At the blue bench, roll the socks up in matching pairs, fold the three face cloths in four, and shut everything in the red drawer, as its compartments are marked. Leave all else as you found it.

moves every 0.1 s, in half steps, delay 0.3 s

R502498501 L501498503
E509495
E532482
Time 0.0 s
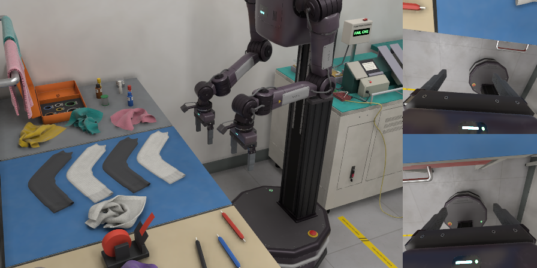C530 R504744668500600500458500591110e566667726 L538718581500600500458500591110e613667633

R501500503 E565464
E597447
E621434
E632427
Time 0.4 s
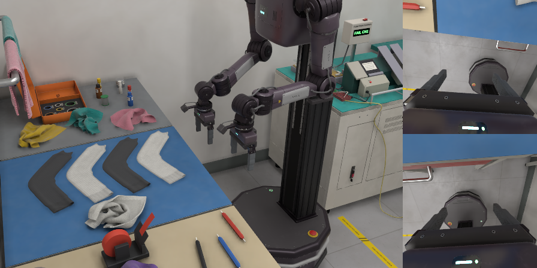C530 R504744668500600500458500591110e566667726 L538718581500600500458500591110e613667633

E629429
E612438
E582455
E547474
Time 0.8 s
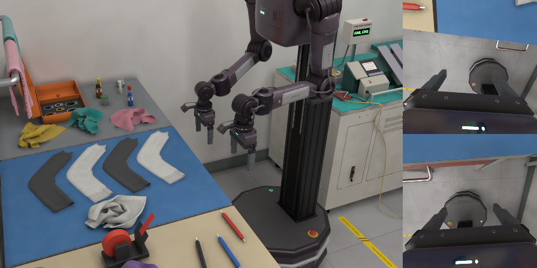C530 R504745668500600500458500591110e566667726 L538718581500600500458500591110e613667633

hold
hold
hold
hold
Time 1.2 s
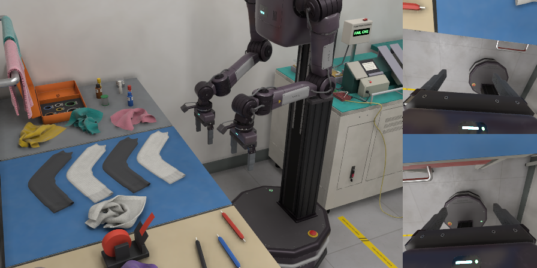C530 R504745668500600500458500591110e566667726 L538718581500600500458500591110e613667633

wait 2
E497500
E479500
E449500
E415500
E386500
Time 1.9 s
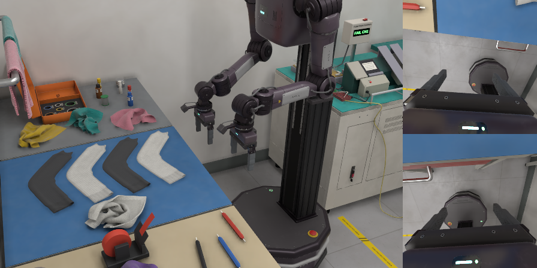C530 R504745668500600500458500591110e566667726 L538718581500600500458500591110e613667633

E369500
E367500
E379500
E404500
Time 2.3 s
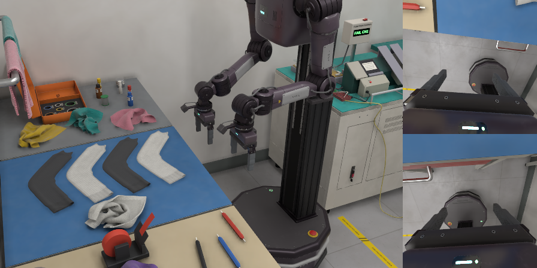C530 R504745668500600500458500591110e566667726 L538718581500600500458500591110e613667633

E439500
hold
hold
hold
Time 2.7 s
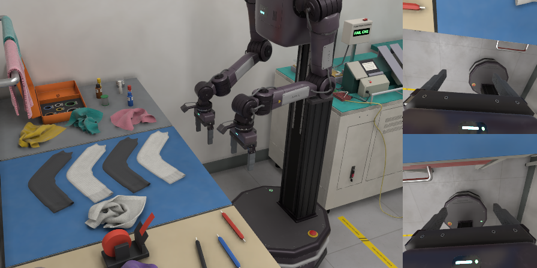C530 R504745668500600500458500591110e566667726 L538718581500600500458500591110e613667633

hold
hold
hold
R498478519498512504491 L496490509498494504491
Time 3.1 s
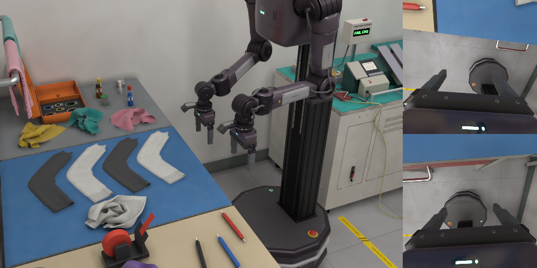C530 R504745668500600500458500591110e566667726 L538718581500600500458500591110e613667633

R496456538499524506482 L491482518496488505482
R495442553498526508500 L490476526495488506500
R495434562498526508472 L488472530495488506475
R495426566498526508500 L485470533497486507500
R494422570499528506485 L485470533497486507491
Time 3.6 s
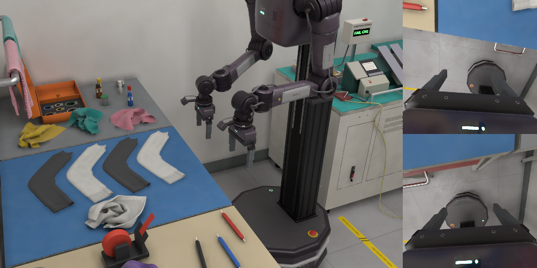C530 R503736675496600500471499596103e568666734 L536715585497600498452500588093e615666633

R494420570501528507500 L483468532495488506500
R494422570501526507491 L485468533495488506491
R495426566499526506500 L486470531497488507500
R496432560498528508490 L487472527497488507490
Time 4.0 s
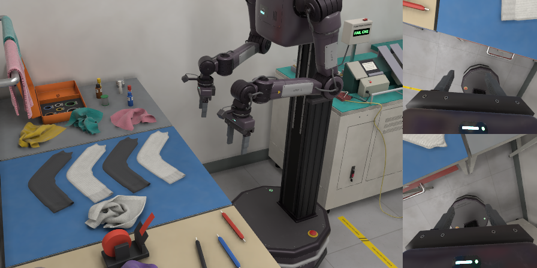C530 R502719689490599500492499600074e566663752 L533708592492599494443501582073e619666630

R496444551500528509500 L490478522497486505500
R497456539501524507500 L491484518497488505500
R499476522501514503500 L496490509498494504500
L499496502499498502500
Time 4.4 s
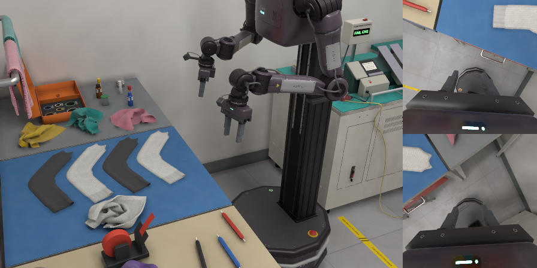C530 R501704703484599502513500599055e560657768 L529703598488599490435500576054e622665624

hold
hold
hold
hold
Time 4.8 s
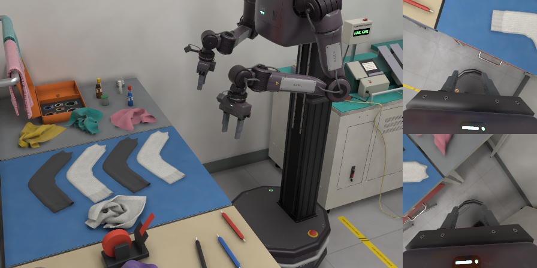C530 R500701705483599503519500598055e558654771 L529701599487598488433500574054e623665622

R502498501 L504498502
hold
R504498502 L504498500
hold
hold
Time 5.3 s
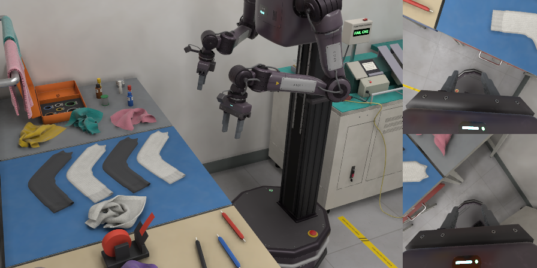C530 R500701705483599503519500598055e558654771 L529701599487598488433500574054e623665622

hold
B502501500
B508502500
B516504500
R497500496 B525507500
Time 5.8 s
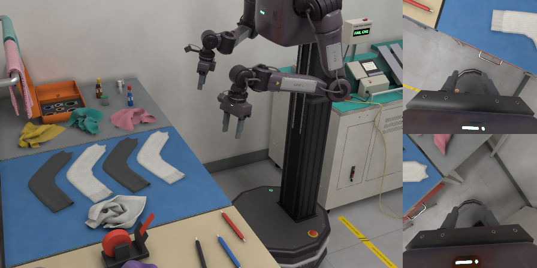C530 R501701706483599503519500598055e558654771 L529701599487598488433500574054e623665622

B532509500
B539511500
R499500497 B545513500
B549514500
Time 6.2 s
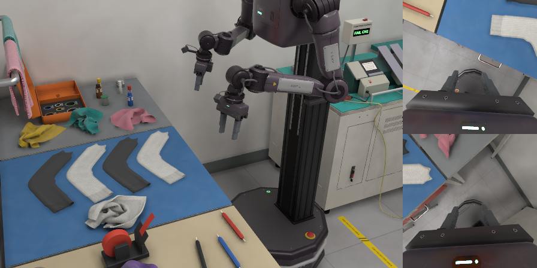C530 R495701701483598503519500598055e550654764 L523701594487598488433500574054e615665615

B552515501
B554515501
B556515500
B556515500
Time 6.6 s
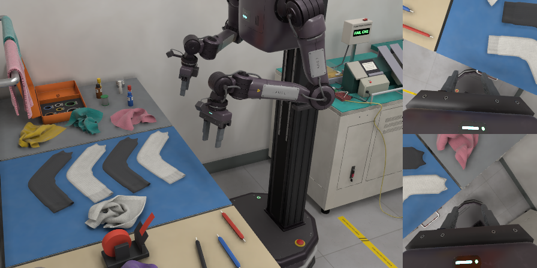C530 R478701686483599503519500598055e533654750 L506701579487598488433500574054e598665600

B554515500
B551514500
B547513500
B541512500
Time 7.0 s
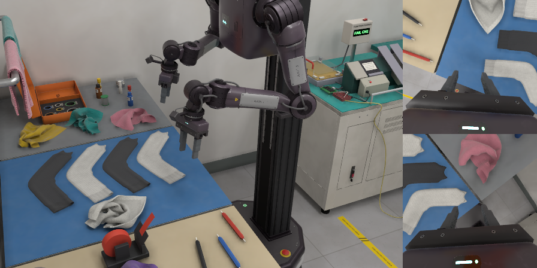C530 R458701669483599503519500598055e513654733 L487701562487598488433500574054e579665584

B535510500
B528508500
L503498504 B520506500
B512504500
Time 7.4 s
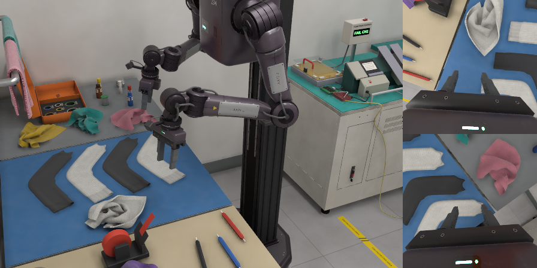C530 R442701655483599504519500598055e499654721 L471701549487598488433500574054e564665571

hold
hold
hold
hold
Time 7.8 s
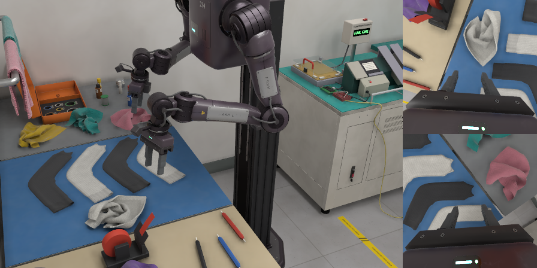C530 R436701650483599504519500598055e494654716 L465701543487598488433500574054e559665567

hold
hold
hold
hold
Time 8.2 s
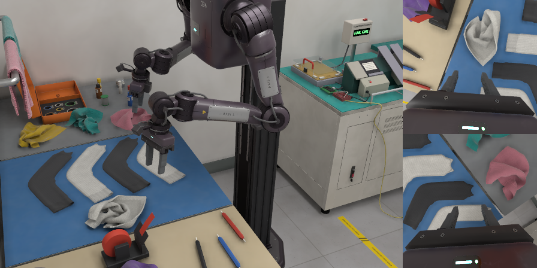C530 R437701651483599503519500598055e494654716 L465701544487598488433500574054e559665567

hold
E500503
E500522
E500551
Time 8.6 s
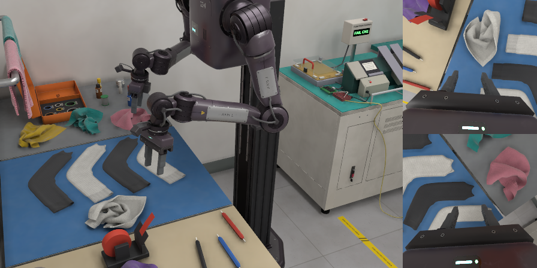C530 R436701650483599503519500598055e494654716 L465701544487598488433500574054e559665567

E500579
E500592
E500582
E500554
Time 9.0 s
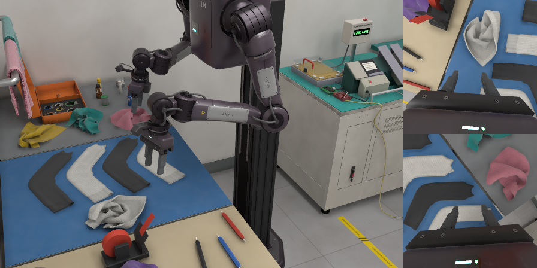C530 R436701650483599503519500598055e494654716 L465701544487598488433500574054e559665567

hold
hold
hold
hold
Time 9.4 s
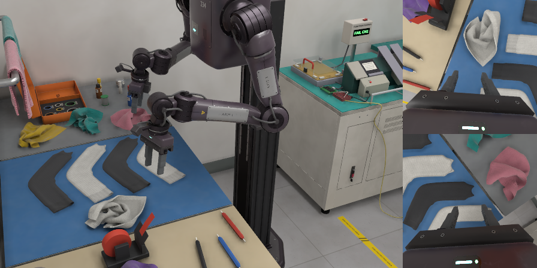C530 R436701650483599503519500598055e494654716 L465701544487598488433500574054e559665567

hold
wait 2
Re519504493
Re536506488
Re542506487
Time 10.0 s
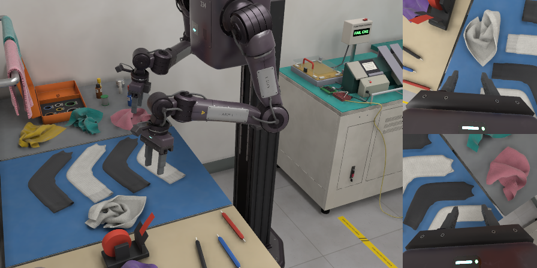C530 R436701650483599503519500598055e494654716 L465701544487598488433500574054e559665567

Re541504484
Re539504483
Re538504480
Re536504480 L501500503
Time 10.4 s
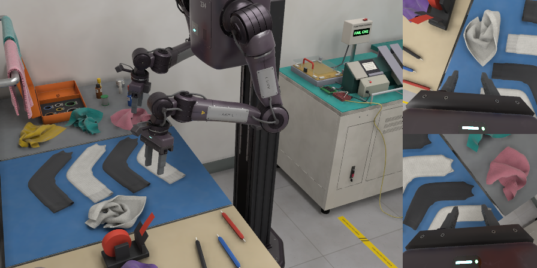C530 R436701650483599504519500598055e502655714 L465701544487598488433500574054e559665567

R510510502499500497500 L505510518501500498500
R521522508498500495500e540498481 L511522538504500495500
R530532512499502493500e545494484 L514532555505500494500
R534536512499502493500 L514536569504500495500
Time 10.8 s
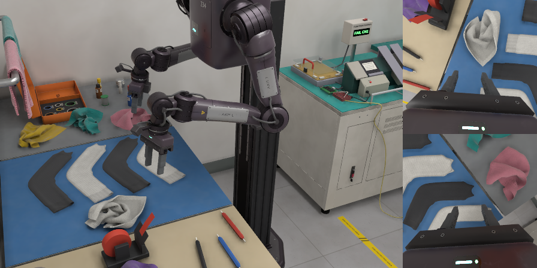C530 R437702651484599503518500598055e510656710 L465702545488599489433500574054e559665566

R536542513499500493500 L516542574504500495500
R538544513498500495500 L516544578507500494500
R540546514498502495500 L513546579507500494500
R538548513499502493500 L516548578504500495500
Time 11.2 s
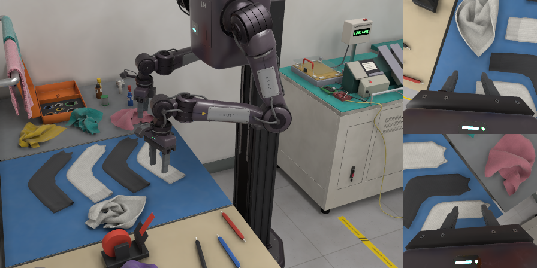C530 R444711653490599502519500598055e521654706 L468711560492599492433501574054e562664564

R534548512499500493500 L515548571504500495500
R530546512499500493500 L514546564507500494500
R526544510499502493500 L510544553507500494500
R519542507499502493500 L508542544506500496500
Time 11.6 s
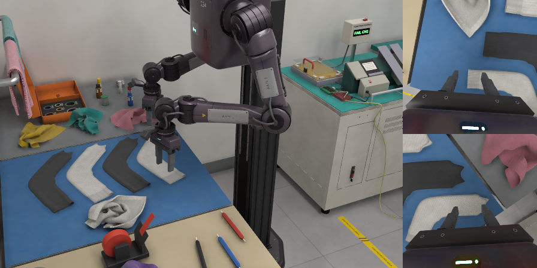C530 R452721656495600501520500598055e531652699 L471721576496600496433501574054e562664563

R514542504 L506540529504500497500
R508540502 L504540520
R505534503 L502536510
R504530502 L503530508
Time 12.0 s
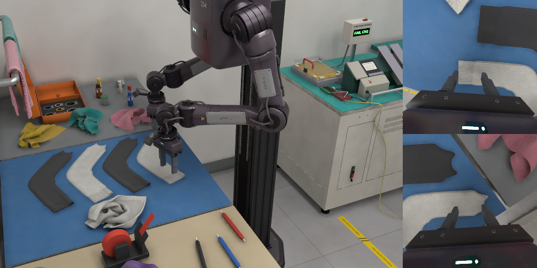C530 R456731657500600500521500598055e536651690 L473731586500600500433500574054e560664568

R502522501 L503522504
R502512501 L502514501
R502508501 L503508499
R502508501 L503510499
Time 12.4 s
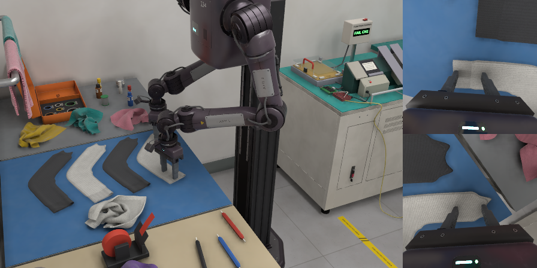C530 R457738658500600501521500598055e536652687 L473738588500600500433500574054e559665570

R502508501
hold
hold
R501506498501500498490 L499506502500500500490
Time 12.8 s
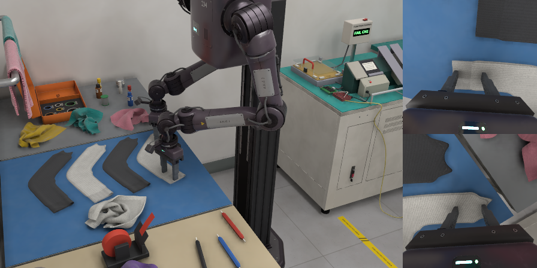C530 R457739658499600500521500598055e536652686 L473738588500600500433500574054e559665570

R500504496501500498490 L498504504500500500490
R500504491500500500490 L497504507500500500490
R499504488 L494504508
R499504488 L495504506500500500490
R499504493501500498490 L494504508502502501490
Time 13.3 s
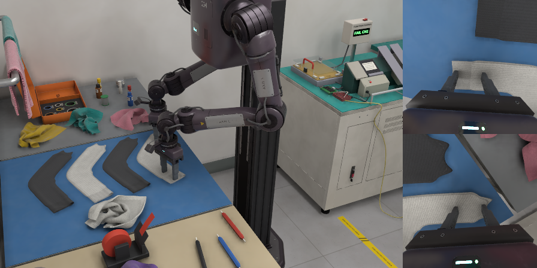C530 R457739657500600500521500598054e536653686 L473738589500600500433500574045e558665570

R498504490500500500490 L494504508502502501490
R500504491500500500490 L495504506500500500490
R500504491500500500490 L494504508
R499504493501500498490 L494504508500500500490
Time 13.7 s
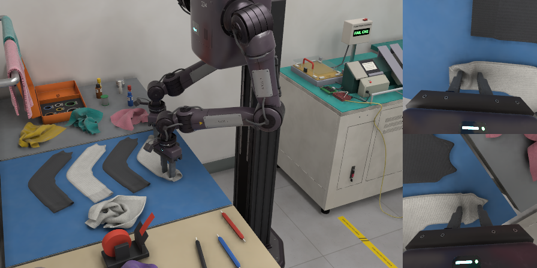C530 R456739655500600500521500598034e534653687 L472738590500600500433500575034e557665570

R500504491500500500490 L494504508500500500490
R499504493500500500494 L495504506500500500496
R500504491 L495504506
R499504493 L496504505
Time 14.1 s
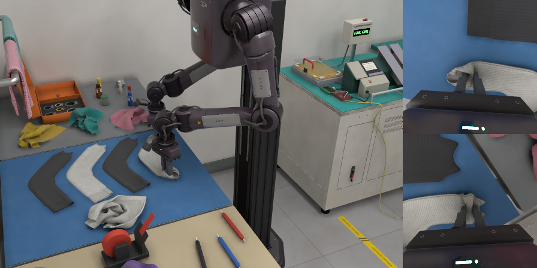C530 R456739653500600500521500598015e533654688 L470738591500600500433500574015e555666570

R499504493500500500497 L496504505502500501496
R501504494500500500497
L499504502500500500503
hold
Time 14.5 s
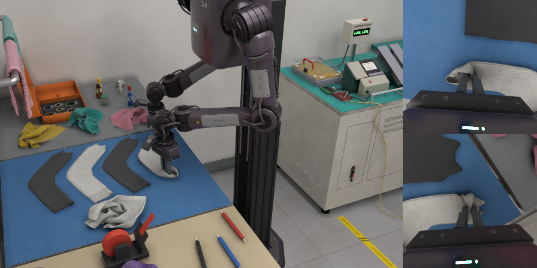C530 R456739652500600501521499598005e532655689 L469738592500600500433500574005e555666571

R499504497498498499495 L500504500500500500495
hold
hold
hold
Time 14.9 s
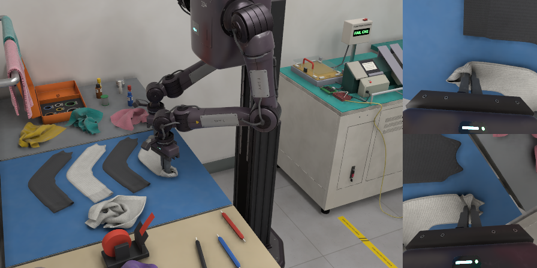C530 R456739652500600501521499598005e532655689 L469738592500600500433500574004e554666570

R501504498
hold
hold
hold
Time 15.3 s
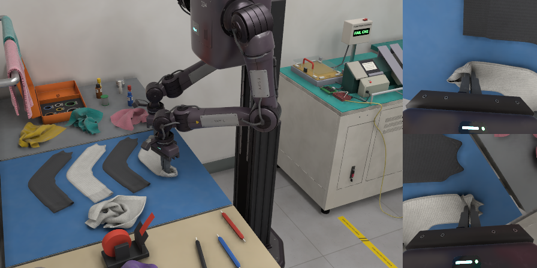C530 R456739652500600500521500598003e532655688 L469738592500600500433500574002e554666571

R494478495 L495478497
R486448491 L487448494
R482428491 L482428491
R484422492 L482422491
R486426491 L484426492
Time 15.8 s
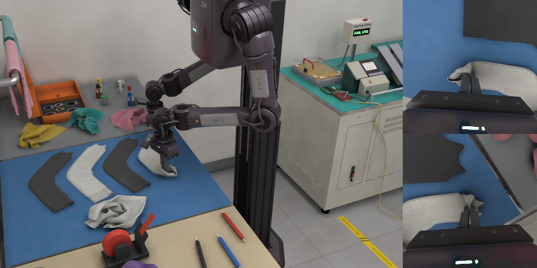C530 R454733651500600500521500598003e530655691 L468733592500600500433500574002e554666569

R488442492 L488440492
R493468497 L494468495
hold
L502498501
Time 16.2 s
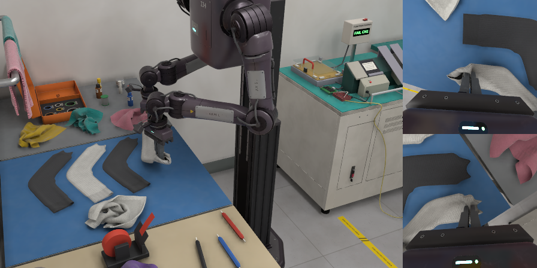C530 R450718649500600500520500598003e524656699 L464718590500600500433500574002e550666566

R503500499
L503500499
hold
hold
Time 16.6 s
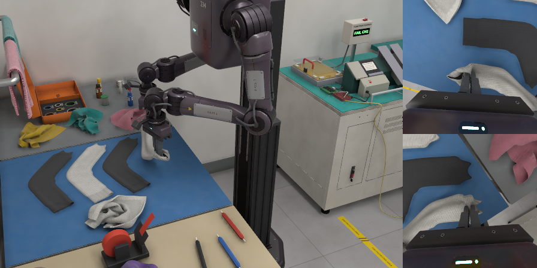C530 R450717649500600500521500598003e523656699 L463716590500600500433500574002e550666566

hold
hold
hold
hold
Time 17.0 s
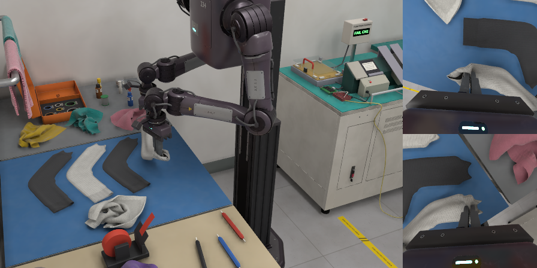C530 R450717649500600500521500598003e523656699 L463717590500600500433500574002e550666566

hold
R502498501 L502498501
hold
Re494510508 Le498512499
R503498499e491520514 Le497520496
Re491524514 Le496526494
Re491528514 L500496500e494530493
Re489534515 Le492534494
Re486536516 Le492538494
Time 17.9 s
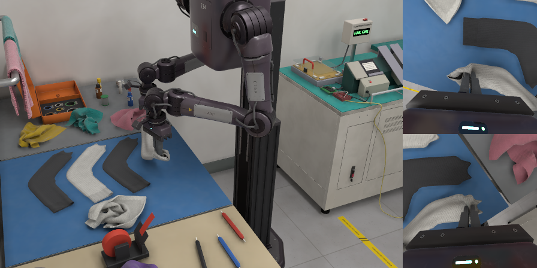C530 R450716649500600500521500598003e522659701 L463716590500600500433500575002e549670565

Re486538516 Le490540493
Re485540513 Le488540492
Re486540511 Le487540494
Re487540509 Le488540497
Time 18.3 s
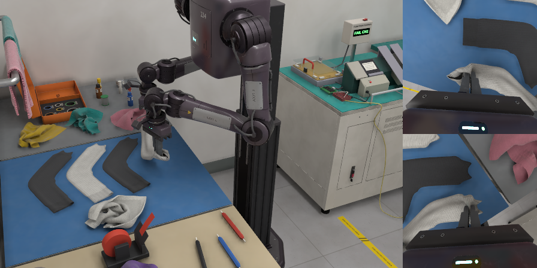C530 R450716649500600500521500598003e519667705 L463716590500600500433500574002e548678563

Re486538507 Le488538497
Re488534506 L503500499e488532497
Re490528502 Le490526498
R500500500e493522501 Le492520498
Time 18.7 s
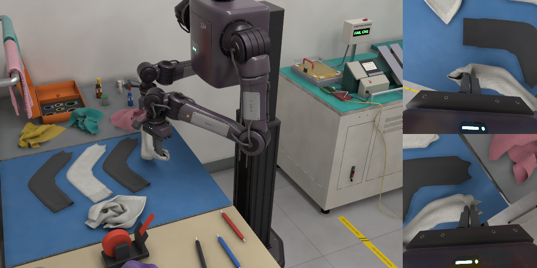C530 R450716649500600500521500598003e516676707 L463716590500600500433500574002e545687562

R502502501e496514500 L502500501
Re500506500
hold
hold
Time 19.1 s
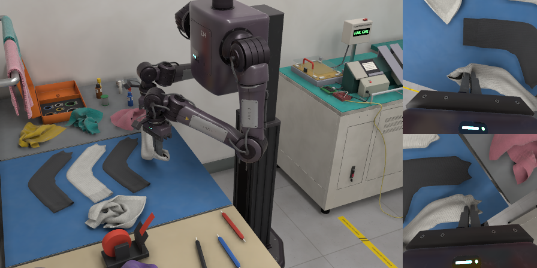C530 R450716649500600500520500598003e514681708 L463716590500600500433500574002e543691562

R478494490497500505500 L480496491497500507500
R455490479495500511500 L455490479494500513500
R438488473494500513500 L438488473493500514500
R429486468493500514500 L429486468492500516500
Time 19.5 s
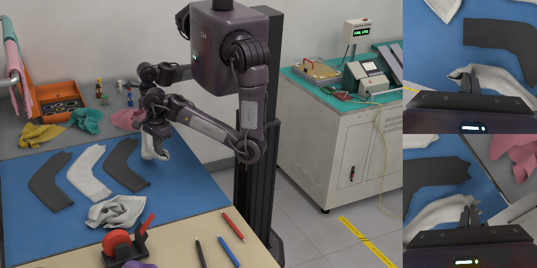C530 R448716649499600499521501598003e513682707 L462716589498600499433499574002e542691561

R423484466493500514500 L423484466492500516500
R423484466494500513500 L423484466494500517500
R423486466494500513500 L425488467494500517500
R427492468494500513500 L428492466492500516500
